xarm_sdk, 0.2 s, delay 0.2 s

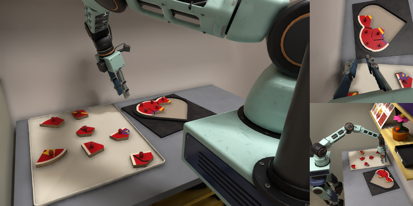R 675 67 880, 10 -34 -94, -95 -30 1, 32. Base. Camera -178 370 1227, 80 -43 -41, -47 -88 2
arm.set_servo_cartesian([675.4, 67.3, 879.6, 179.6, -20.6, -72.3])
arm.set_gripper_position(199)
base.move(0.0, 0.0, 0.0)

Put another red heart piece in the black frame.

arm.set_servo_cartesian([698.2, 172.5, 882.5, 179.5, -20.7, -48.8])
